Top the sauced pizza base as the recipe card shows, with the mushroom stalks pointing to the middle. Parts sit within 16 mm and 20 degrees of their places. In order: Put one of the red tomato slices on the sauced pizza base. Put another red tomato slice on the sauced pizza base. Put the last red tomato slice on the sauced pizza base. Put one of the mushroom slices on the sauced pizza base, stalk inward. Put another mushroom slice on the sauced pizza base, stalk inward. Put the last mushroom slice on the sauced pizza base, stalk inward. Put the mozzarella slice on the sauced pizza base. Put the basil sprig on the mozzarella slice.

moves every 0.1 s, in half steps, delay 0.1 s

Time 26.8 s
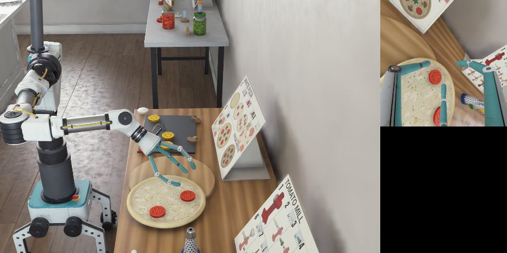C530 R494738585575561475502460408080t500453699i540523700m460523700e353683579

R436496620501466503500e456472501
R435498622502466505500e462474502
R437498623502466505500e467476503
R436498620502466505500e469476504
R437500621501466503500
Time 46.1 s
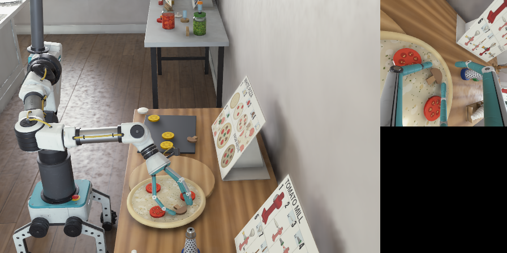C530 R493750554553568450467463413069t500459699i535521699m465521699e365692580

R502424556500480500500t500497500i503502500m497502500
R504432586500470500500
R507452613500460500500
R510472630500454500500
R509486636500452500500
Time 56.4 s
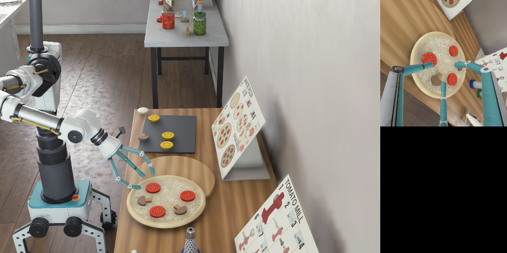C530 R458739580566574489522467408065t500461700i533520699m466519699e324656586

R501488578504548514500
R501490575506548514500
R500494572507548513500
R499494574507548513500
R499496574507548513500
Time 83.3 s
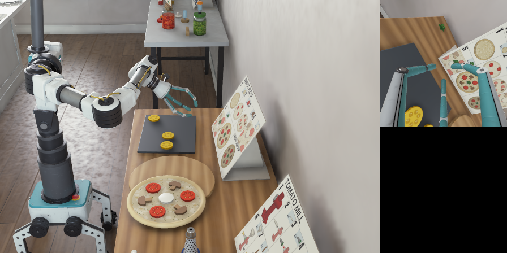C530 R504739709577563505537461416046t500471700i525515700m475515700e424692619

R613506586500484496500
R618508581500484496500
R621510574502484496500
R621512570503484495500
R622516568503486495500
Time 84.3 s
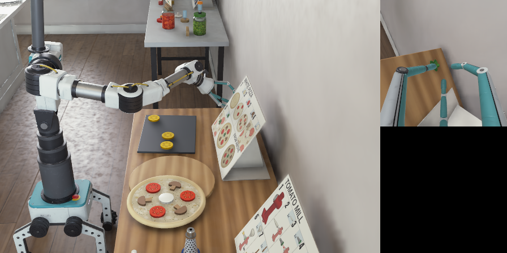C530 R553746742576561522553460425046t500471700i525515700m475515700e440698658

R531524530
R513512514
hold
hold
hold
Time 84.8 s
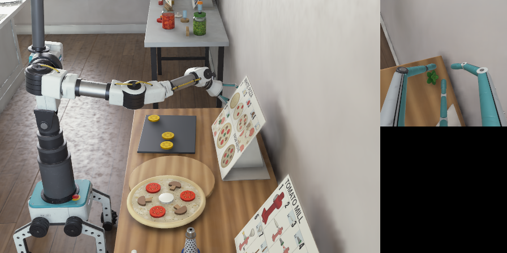C530 R562751749576560526556460428046t500471700i525515700m475515700e441700669

R501516494
R502534488
R502544488
R500542491t500504500i498498500m503498500
R496530498t500509500i493496500m508495500
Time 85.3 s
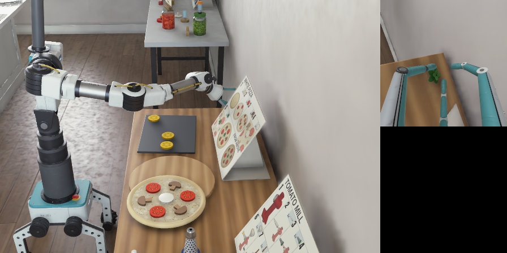C530 R563757747576559526556460427046t500471700i525515700m475515700e441703669

R493520501t500513500i490494500m511494500
R493510501t500502500i494497500m505497500
Rt500503499i496498499m504497499
R496502500m502496498
Rt500505499i497498499m503495499
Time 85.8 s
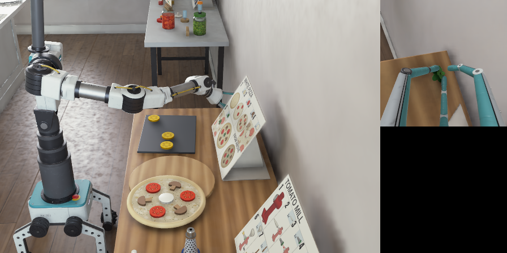C530 R562760747576559526556460427026t500480700i516509699m484511700e440705669

R497496501m503495499
R497488501
R497468501
R496446503
R496426503
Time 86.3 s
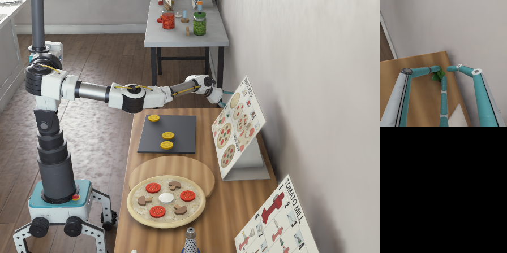C530 R562758747576559526556460427023t500482699i513508698m484511700e440704668

R496422503
R496444503
R496468503
R497490501
hold
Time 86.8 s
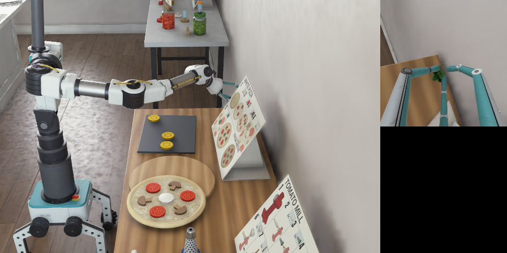C530 R562747747576559526556460427023t500482699i513508698m484511700e441699667

hold
hold
R465490486501504498500
R432482470501508498500
R398474452500512500500
R384472442500512500500
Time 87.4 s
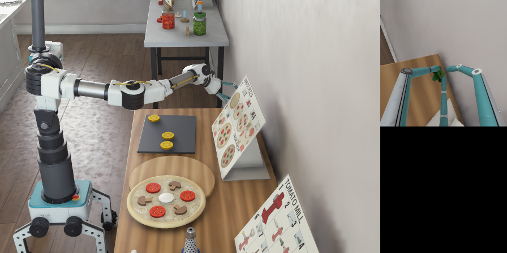C530 R558746745577559524554460426023t500482699i513508698m484511700e440698661

R377476437499514502500
R375478433499514502500
R376478431499516502500
R377478429499516502500
R380478424499516502500
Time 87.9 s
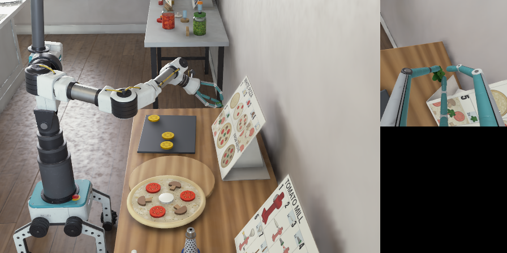C530 R534741731579559517547460421023t500482699i513508698m484511700e435695639

R381478421499516502500
R384480415497516501500
R388484413499516502500
R394486407499516502500
R399488400499518502500
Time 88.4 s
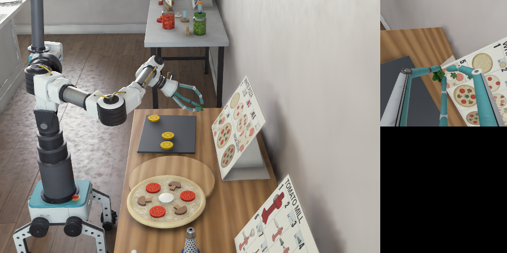C530 R509737713581558508538460417023t500482699i513508698m484511700e426693621

R406490395499518502500
R413492392499518502500
R418494386499518502500
R425496382497518501500
R429498378498518499500
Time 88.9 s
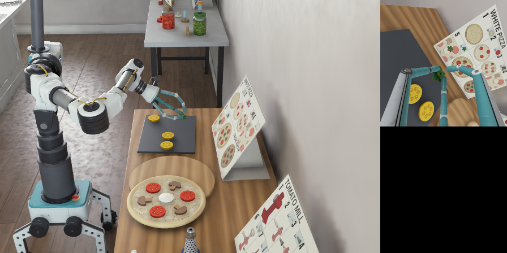C530 R490735689581559499528460413023t500482699i513508698m484511700e411691604

R434498378500518500500
R440498375500518500500
R445496375499518502500
R451498372499518502500
R456496370499518502500
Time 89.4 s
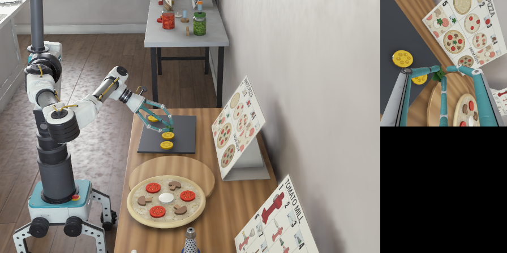C530 R478735665580559489517460410023t500482699i513508698m484511700e387689588

R463498366499518502500
R471498364498518499500
R481498363498518499500
R488496362500516500500
R497498362500516500500
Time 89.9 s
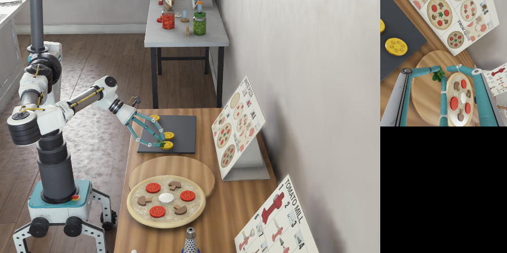C530 R470736636578559479506460409023t500482699i513508698m484511700e358686579

R504498361500516500500e413494497
R513500362498516499500e434496501
R517502362500514500500e449500502
R521510364500514500500
R524514366500514500500
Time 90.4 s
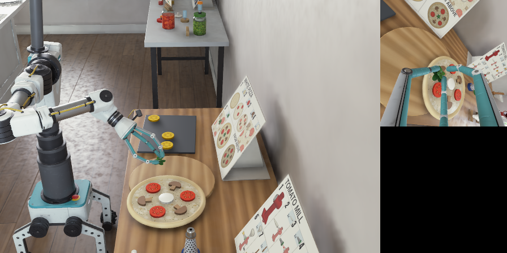C530 R471736602575559469494460409023t500482699i513508698m484511700e341684578

R525528373498512499500
R526540384498512499500
R520550413
R514552444498506499500
R505546473
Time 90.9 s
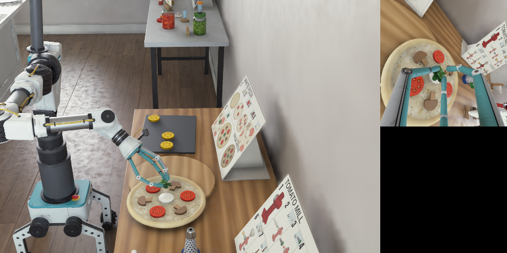C530 R477743576572559463487460410023t500482699i513508698m484511700e340683578

R501536489t500502500m502496499
Rt500501500m501499500
R499508502t500499500m499500500
R502492501i501501500m499501500
R502482501t500498500i502501500m498501500
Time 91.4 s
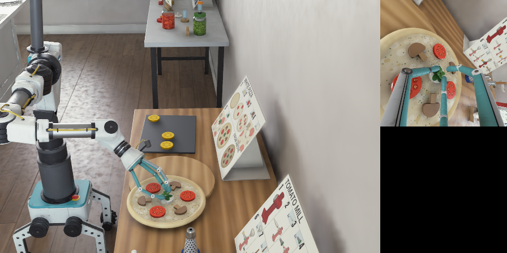C530 R478750572571559462485459410024t500481700i513508698m483511700e342684578

R502482501t500498500i503502500m498501500
Rt500495500i506504501m495502500
R499494502t500491500i510506501m492504500
Ri509505501m494503500
hold
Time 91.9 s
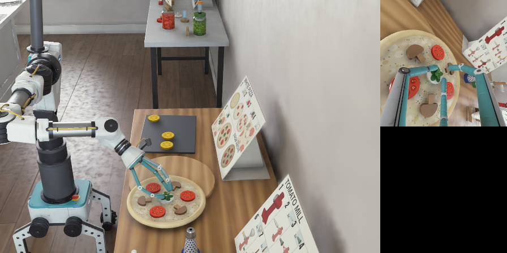C530 R478749572571559462485459410038t500474700i520512699m477514700e342683578

Rm499500499
R498488504
R498476504
R493456505
R487436507
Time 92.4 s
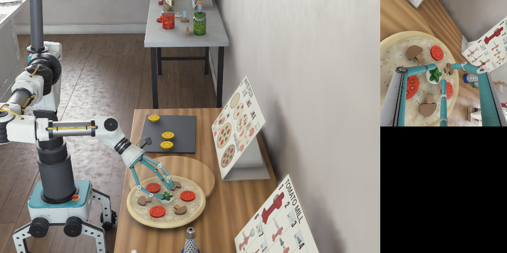C530 R478747572571559462485459410047t500470700i525515700m474516699e342683578

R477416513t500495500i505503500m496502500
R466398521e464498503
R457388525
R450388530t500495500i505503500m495503500
R452400526502500501500
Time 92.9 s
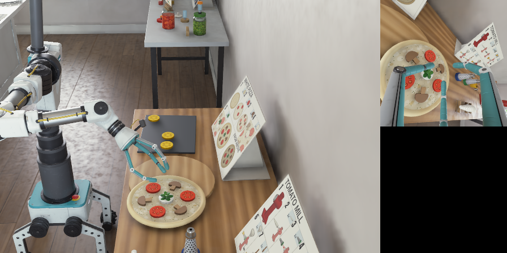C530 R473728575571559461485459410057t500465700i530518700m470518699e336682579

R460418524t500492500i507504500m493504500
R473442517
R485466510
hold
hold
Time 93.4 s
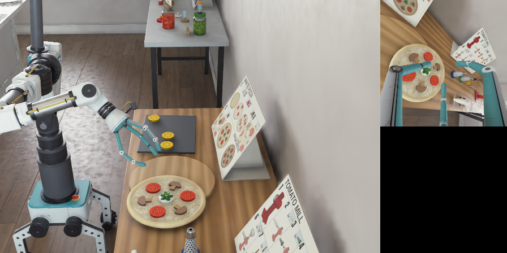C530 R466715578571559462485460410074t500456700i538522700m463522699e330681580

hold
hold
hold
hold
hold
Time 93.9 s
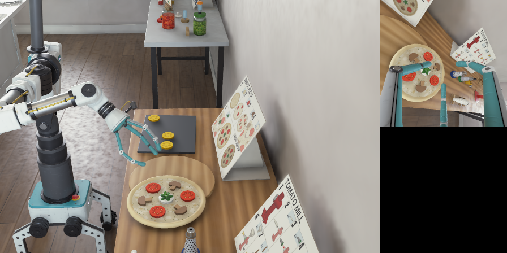C530 R466714578571559462485460410074t500456700i538522700m462522699e330681580

hold
hold
hold
hold
hold
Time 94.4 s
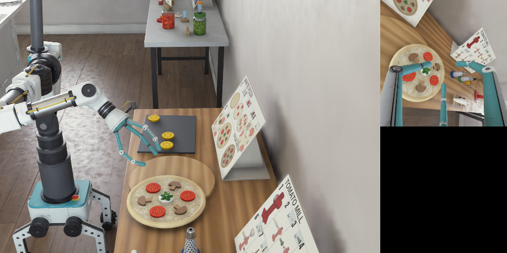C530 R466714578571559462485460410074t500456700i538522700m462522699e330681580

done
